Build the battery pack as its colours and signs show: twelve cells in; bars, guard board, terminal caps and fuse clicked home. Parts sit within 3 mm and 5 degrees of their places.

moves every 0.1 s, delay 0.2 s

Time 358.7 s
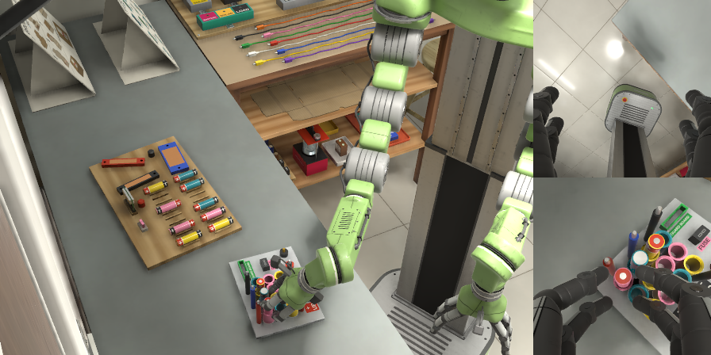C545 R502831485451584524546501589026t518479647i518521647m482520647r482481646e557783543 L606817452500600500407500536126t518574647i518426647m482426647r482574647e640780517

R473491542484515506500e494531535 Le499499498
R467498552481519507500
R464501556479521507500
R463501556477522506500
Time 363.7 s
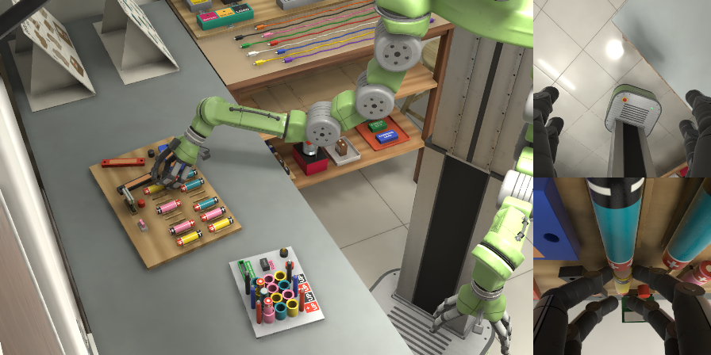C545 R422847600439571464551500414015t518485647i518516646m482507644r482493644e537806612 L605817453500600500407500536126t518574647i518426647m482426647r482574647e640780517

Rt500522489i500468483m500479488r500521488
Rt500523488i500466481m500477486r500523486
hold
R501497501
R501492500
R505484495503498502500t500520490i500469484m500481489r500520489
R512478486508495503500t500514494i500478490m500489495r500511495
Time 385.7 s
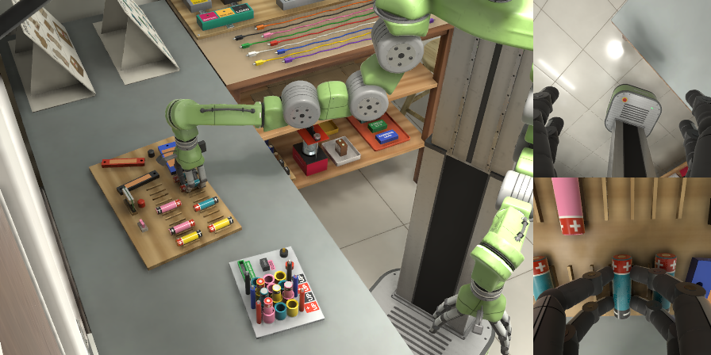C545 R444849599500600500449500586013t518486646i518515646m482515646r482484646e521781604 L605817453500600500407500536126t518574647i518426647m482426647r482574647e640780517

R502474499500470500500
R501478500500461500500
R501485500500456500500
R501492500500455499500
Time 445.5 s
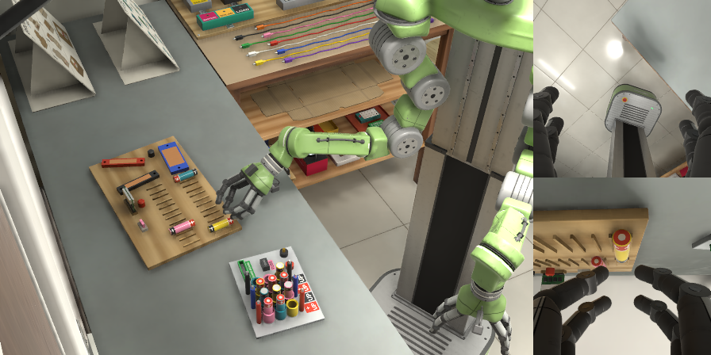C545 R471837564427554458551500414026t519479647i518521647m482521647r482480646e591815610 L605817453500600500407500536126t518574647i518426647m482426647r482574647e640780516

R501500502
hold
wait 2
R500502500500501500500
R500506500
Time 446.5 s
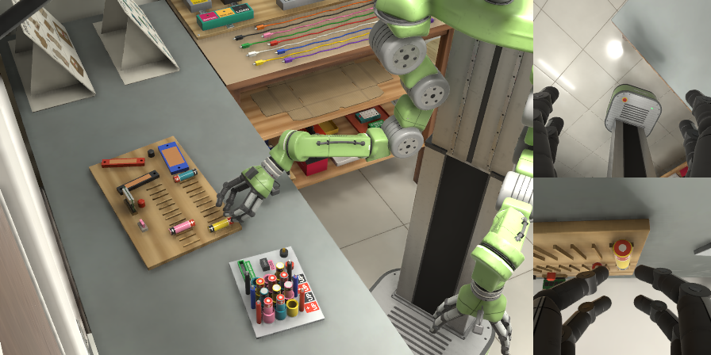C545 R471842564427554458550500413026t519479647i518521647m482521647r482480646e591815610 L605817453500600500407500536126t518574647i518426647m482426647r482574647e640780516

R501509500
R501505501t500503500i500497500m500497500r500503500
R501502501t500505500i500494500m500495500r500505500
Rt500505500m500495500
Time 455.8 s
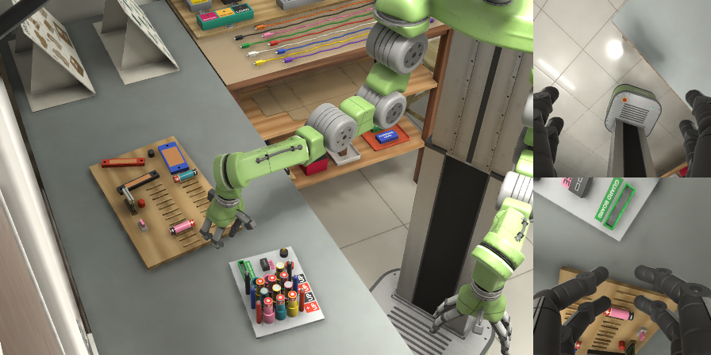C545 R466829535485598511426496433026t518479646i518521646m482521647r482479646e536775575 L605817452500600500407500536126t518574647i518426647m482426647r482574647e640780517

R477505523492546501500e481499508 Le499499499
R477507523493546500500
R477509523493546499500
R477511523494546499500
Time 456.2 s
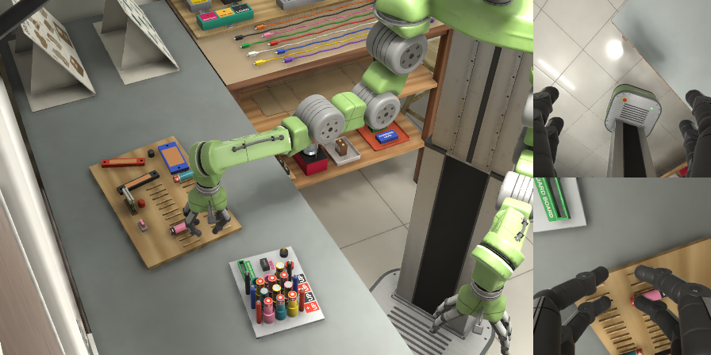C545 R456832544491599507401491494026t518479646i518521646m482521647r482479646e528773579 L605817453500600500407500536126t518574647i518426647m482426647r482574647e640780517

R477513523495546499500
R478513523496545499500
R480511521496541498500
R485509516497532499500
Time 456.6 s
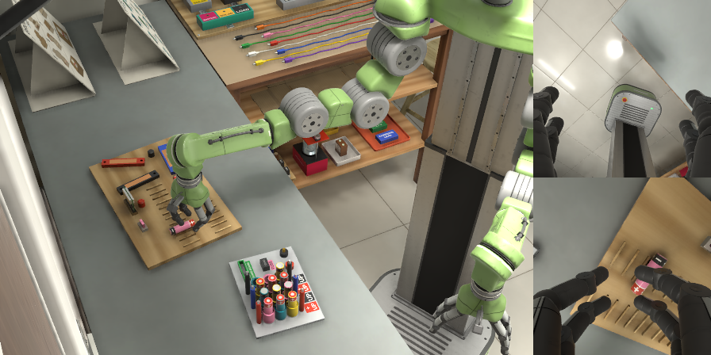C545 R446837553497600503419496558026t518479646i518521646m482521647r482479646e518768582 L605817453500600500407500536126t518574647i518426647m482426647r482574647e640780517

R490505510498521499500
R497502505499510500500
R500499501500503501500
hold
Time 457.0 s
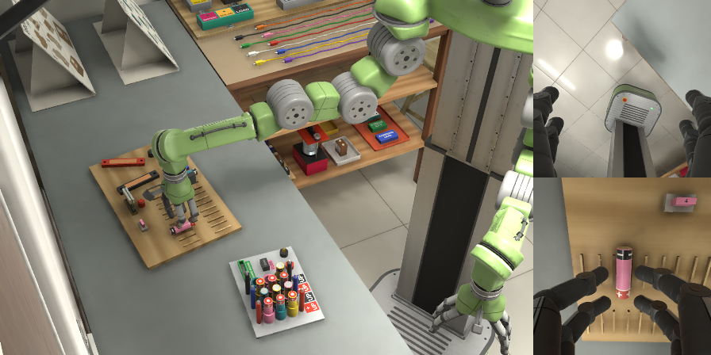C545 R440841559501600500449501586026t518479646i518521646m482521647r482479646e512765584 L605817453500600500407500536126t518574647i518426647m482426647r482574647e640780517

hold
hold
hold
R502498500
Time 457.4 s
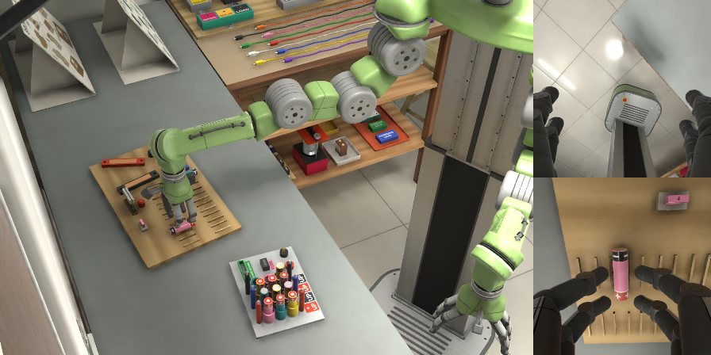C545 R440841559500600500450500587026t518479646i518521646m482521647r482479646e512766584 L605817453500600500407500536126t518574647i518426647m482426647r482574647e640780517

hold
R503498499
hold
R502499500
hold
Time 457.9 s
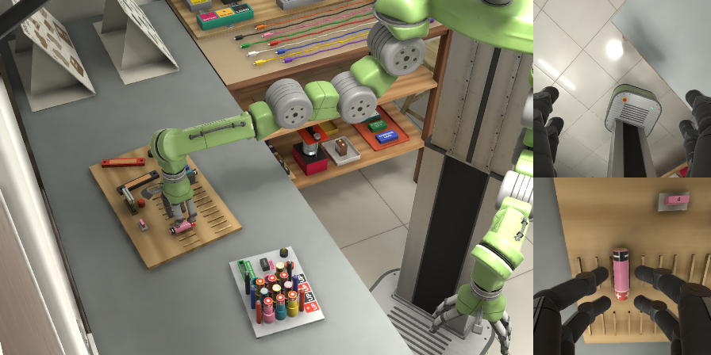C545 R440840559500600500450500586026t518479646i518521646m482521647r482479646e513766584 L605817453500600500407500536126t518574647i518426647m482426647r482574647e640780517

R501501501
R501506501
R501512501
R502517500
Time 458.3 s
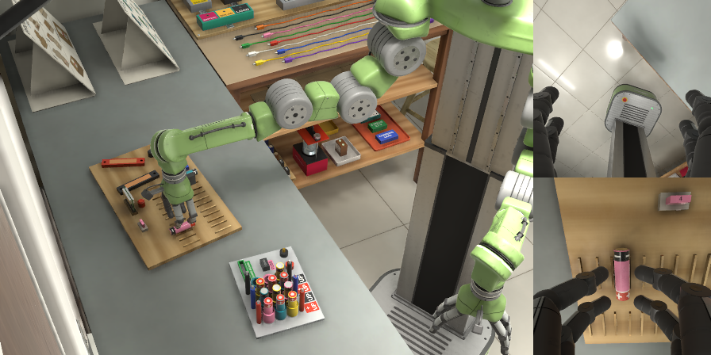C545 R440842559500600500450500586026t518479646i518521646m482521647r482479646e512766584 L605817453500600500407500536126t518574647i518426647m482426647r482574647e640780517

R502516500
R502511500
R501505501t500504500i500495500m500495500r500505500
R501502501
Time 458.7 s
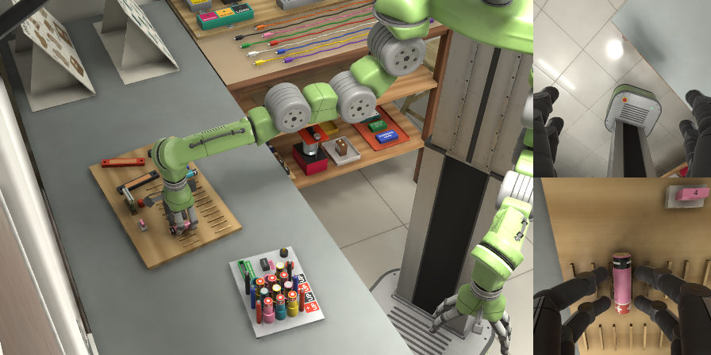C545 R440848559500600500450500586026t518479646i518521646m482521647r482479646e512769584 L605817453500600500407500536126t518574647i518426647m482426647r482574647e640780517

Rt500504500m500495500
R502499500t500504500i500495500m500496500r500505500
Rt501500500i500499500m500499500r500501500
Rt500506498i500490496m500490496r500510496
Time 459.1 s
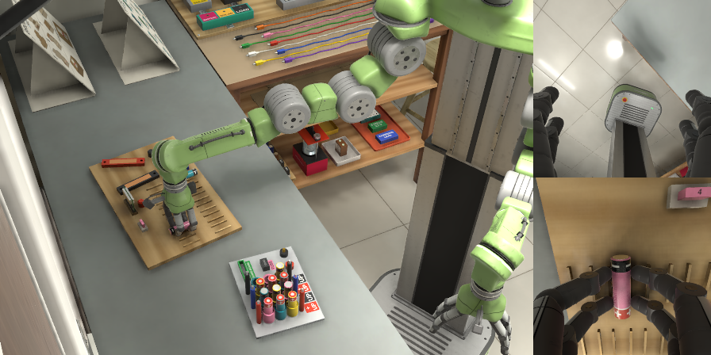C545 R440849559500600500450500586018t518483647i518517647m482516647r482483647e511769584 L605817453500600500407500536126t518574647i518426647m482426647r482574647e640780517

Rt500512495i500481492m500480491r500519492
Rt500517493i500476489m500475488r500525488
Rt500516493i500478490m500477489
Rr500525488
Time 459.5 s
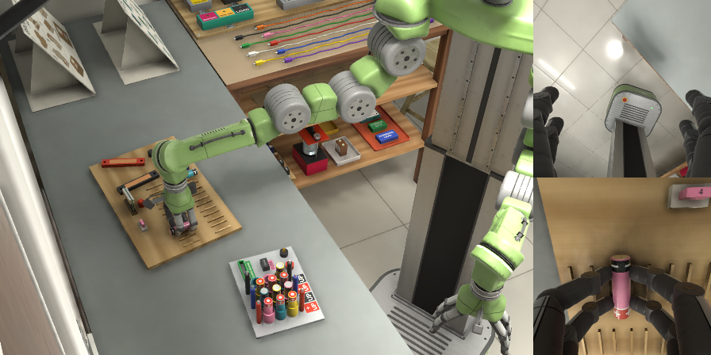C545 R440849559500600500450500586014t518484646i518514646m482514646r482484647e511769584 L605817453500600500407500536126t518574647i518426647m482426647r482574647e640780517

hold
R502497501
R502492501500499500500
R502487501500494500500
R501481501500486500500
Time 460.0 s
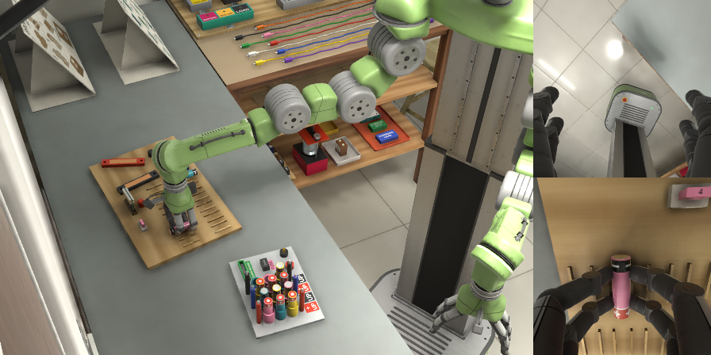C545 R440849559500600500450500586013t519485646i518514646m482514646r482484647e512769584 L605817453500600500407500536126t518574647i518426647m482426647r482574647e640780517

R503485500500476500500
R502491500500465500500
R502497500500458500500
R501499500500455500500
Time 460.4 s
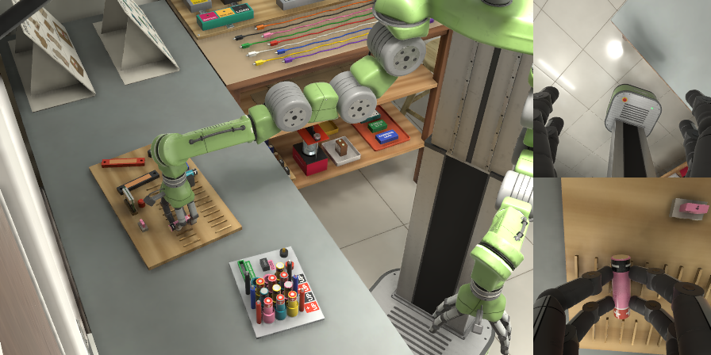C545 R440843559500600500429500571013t518485646i518514646m482514646r482484646e512768584 L605817453500600500407500536126t518574647i518426647m482426647r482574647e640780517

R501499500500455500500
R502499501500454500500
R502498501500454500500
R502498501500455500500
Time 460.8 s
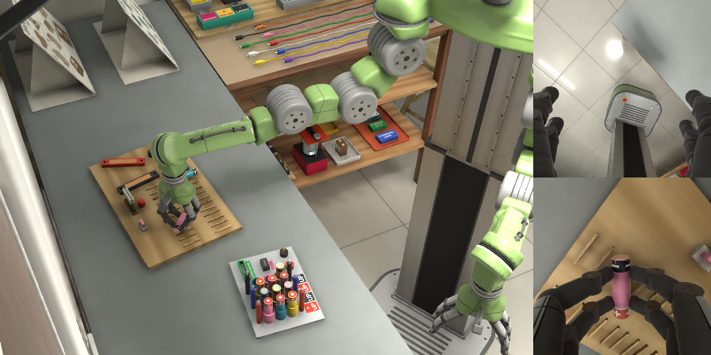C545 R440843559500600500401500514013t518485646i518514646m482514646r482484646e513771584 L605817453500600500407500536126t518574647i518426647m482426647r482574647e640780517

R501498500500455500500
R502499500500454500500
R502499500500454500500
R501499500500455500500
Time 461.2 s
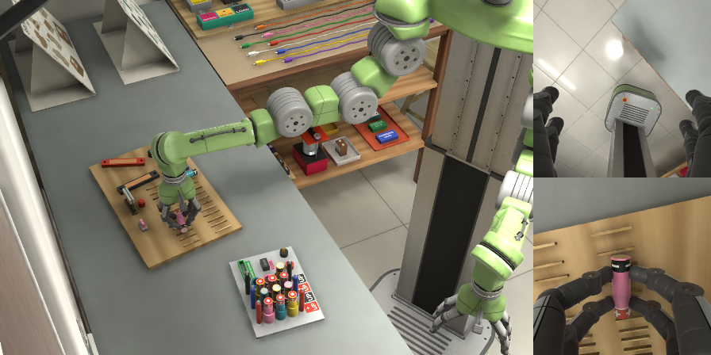C545 R440843559500600500414500450013t518485646i518514646m482514646r482484646e513773584 L605817453500600500407500536126t518574647i518426647m482426647r482574647e640780517

R501499501500455500500
R502498501500454500500
R502498500500454500500
R502498500500454500500m500479490
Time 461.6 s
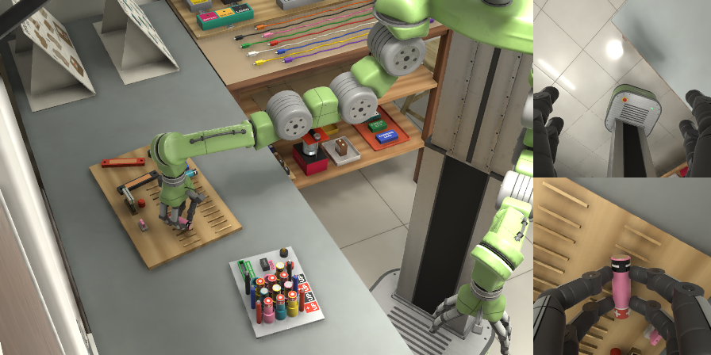C545 R440843559500600500463500407013t518485646i518514646m482514646r482484646e513776584 L605817453500600500407500536126t518574647i518426647m482426647r482574647e640780517

R502500500500457500500
R502502501500460500500
R501506500500469500500
R501510500500480500500
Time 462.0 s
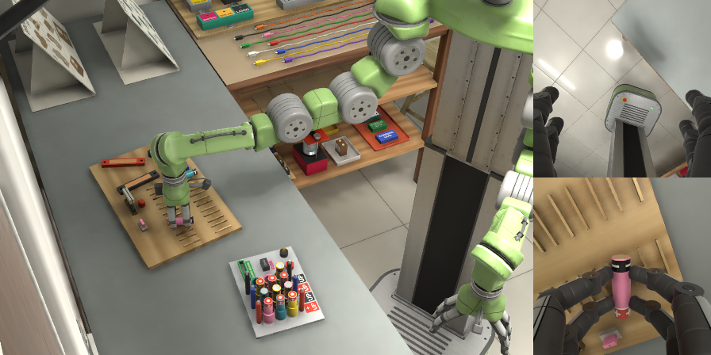C545 R440844559500600500526500403013t518485646i518514646m482514646r482485646e513778584 L605817453500600500407500536126t518574647i518426647m482426647r482574647e640780517

R502511501500490501500
R502508501
R502504500
hold
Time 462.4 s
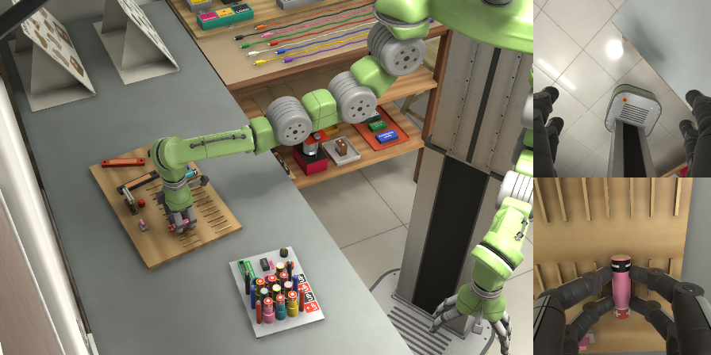C545 R440848559500600500550500413013t518485646i518514646m482514646r482485646e513780584 L605817453500600500407500536126t518574647i518426647m482426647r482574647e640780517

hold
Re498515499
Re498515499
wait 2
R501499501t500508497i500489496m500489496r500513495
Rt501500500i500499500m500499500r500501500
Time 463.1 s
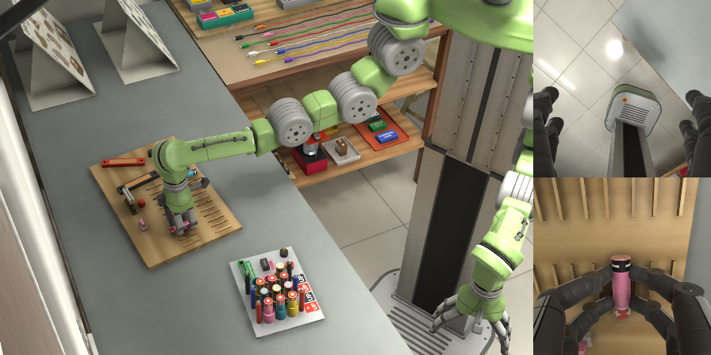C545 R440849559500600500550500413013t518485646i518514646m482514646r482485646e513780584 L605817453500600500407500536126t518574647i518426647m482426647r482574647e640780517

R502500501t500499500i500501500m500501500r500499500
Rt500498500i500501500m500501500r500498500
Rt500498500i500502500m500501500r500498500
R502499501t500498500i500502500m500502500r500497500
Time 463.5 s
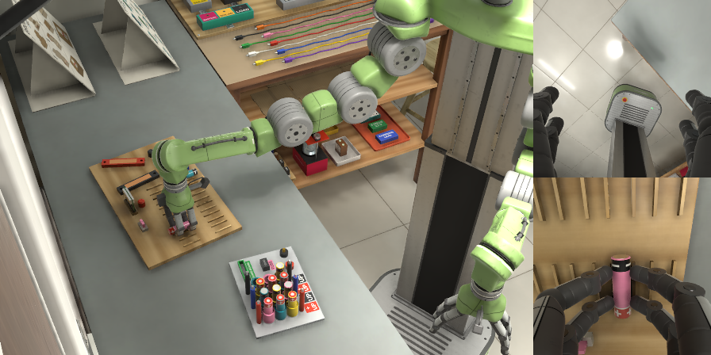C545 R440849559500600500550500413017t519483646i518516646m482516646r482483647e513781584 L605817453500600500407500536126t518574647i518426647m482426647r482574647e640780517

R502494501t500498500i500503500
R502489501498500502500t500499500m500502500
R503483501494500509500m500502500
R507481503490500517500t500499500i500502500m500502500
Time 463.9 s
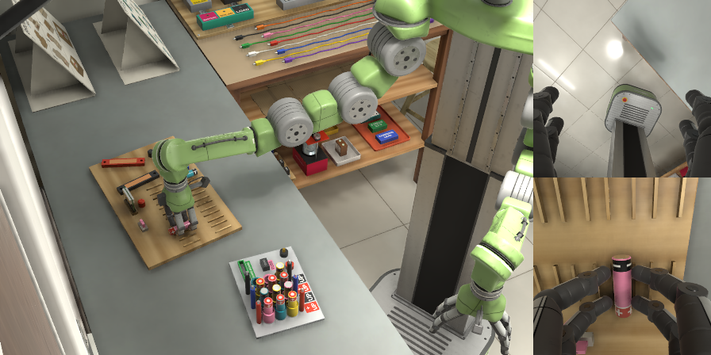C545 R440847559499600499550500413022t519481646i518518646m482518646r482480647e514781585 L605817453500600500407500536126t518574647i518426647m482426647r482574647e640780517

R510484505486500525500m500502500r500499500
R512489506483500529500
R512492506481500532500m500501500
R511494506480500536500i500501500m500501500
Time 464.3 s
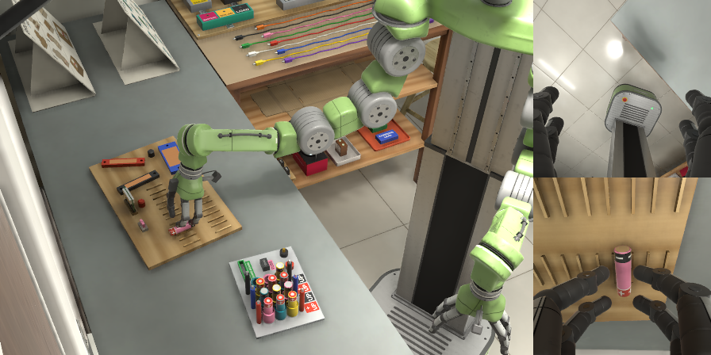C545 R442841560468593481550500413024t519480646i518520646m482520646r482480647e535798594 L605817453500600500407500536126t518574647i518426647m482426647r482574647e640780517

R510495506480500536500
R509496505485500528500
R505496504490500518500
R502498502495500509500
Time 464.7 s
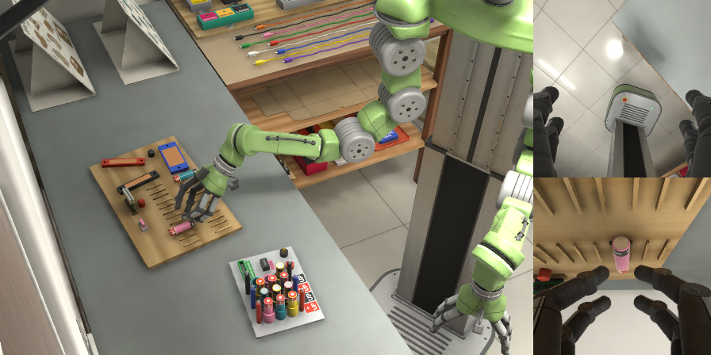C545 R445838562432562461550500413025t519480646i518521646m482521646r482479647e562813603 L606817453500600500407500536126t518574647i518426647m482426647r482574647e640780517

hold
hold
hold
hold
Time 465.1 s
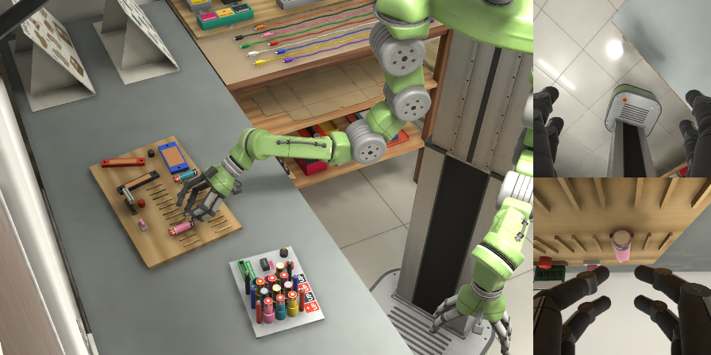C545 R445837562428555458550500413025t519480646i518521646m482521646r482479647e565815604 L605817453500600500407500536126t518574647i518426647m482426647r482574647e640780517

R501502501
R501506500
R501512500
R501516500
R501516500
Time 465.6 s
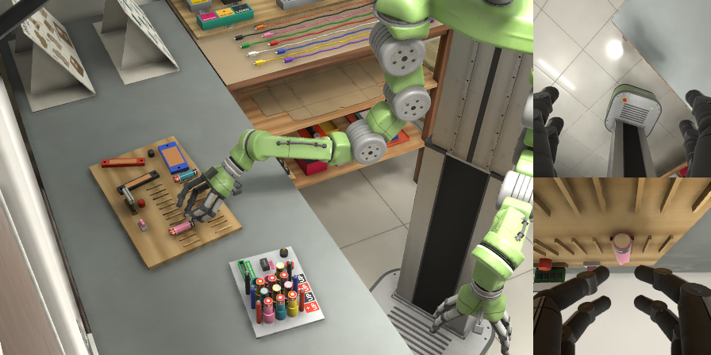C545 R445839562428555458550500413025t519480646i518521646m482521646r482479647e566815604 L605817453500600500407500536126t518574647i518426647m482426647r482574647e640780517

R501513500
R501509500
R501504501t500502500i500498500m500497500r500503500
R501501501t500508500i500492500m500492500r500505500
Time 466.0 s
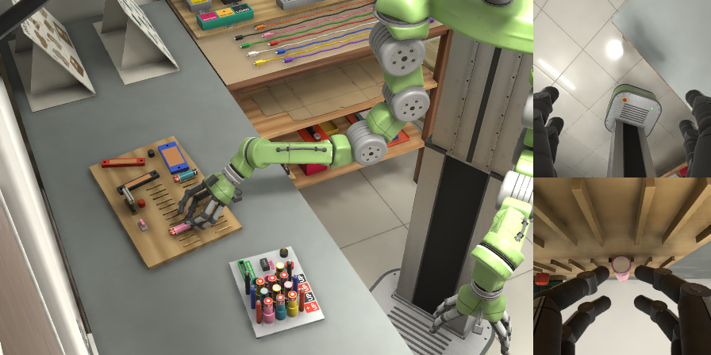C545 R445846562428555458550500413025t519480646i518521646m482521646r482479647e566816604 L605817453500600500407500536126t518574647i518426647m482426647r482574647e640780517

Rt500504500i500490500m500493500r500505500
R501500500i500495500r500505500
Rt500499500i500501500m500495500r500505500
Rr500505500
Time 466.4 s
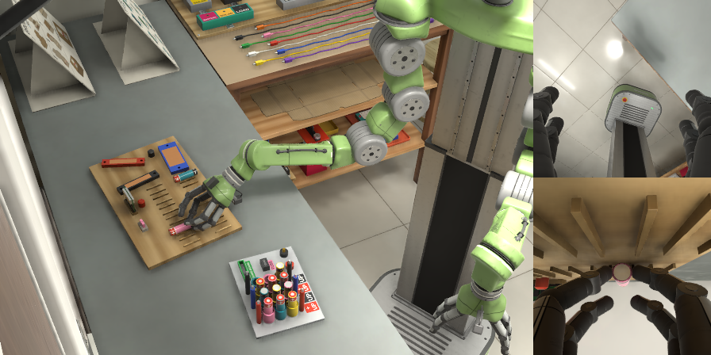C545 R445847562428555458550500413018t519483647i518517647m482515647r482484647e566816604 L605817453500600500407500536126t518574647i518426647m482426647r482574647e640780517

Rt500511496i500484494m500487495r500513495
Rt500517493i500475489m500481490r500519490
Rt500513495i500480492m500488493r500512493
Rt500513495i500479492m500490495r500510495
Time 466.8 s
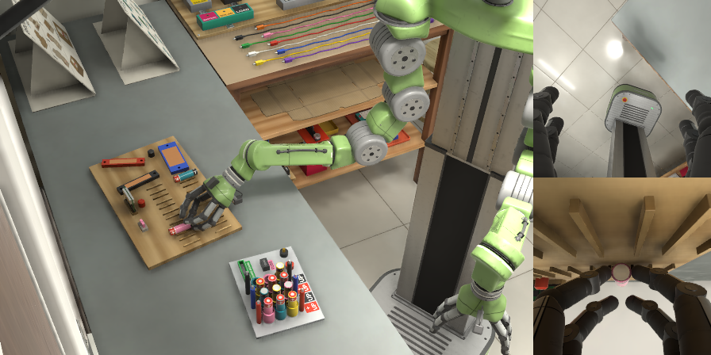C545 R445847562428555458550500413016t519484646i518516647m482506645r482493645e566816604 L605817453500600500407500536126t518574647i518426647m482426647r482574647e640780517

Rt500514495i500479491m500489495r500511495
R500499501t500515494i500477490m500488494r500512494
R500495501t500516494i500476490m500487494r500513494
R501489499498499499500t500516493i500475489m500486493r500514493
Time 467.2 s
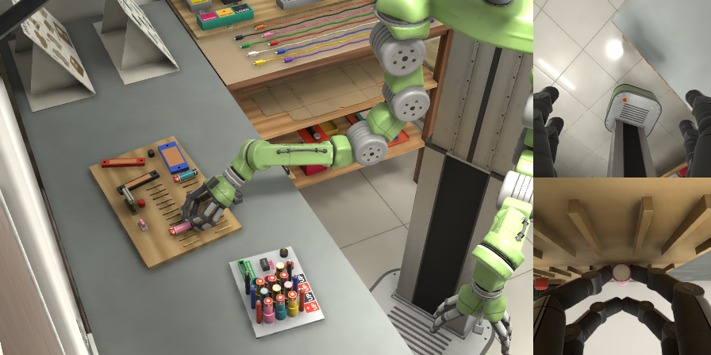C545 R446847562428555458550500413014t519485646i518515646m482505643r482494643e566816604 L606817453500600500407500536126t518574647i518426647m482426647r482574647e640780517

R506480495493499494500t500518492i500474488m500485492r500515492
R512475489486499487500t500512496i500482493m500493497r500507497
R520474482480499477500
R526476476476500468500t499514494i500479491m500489495r500511495
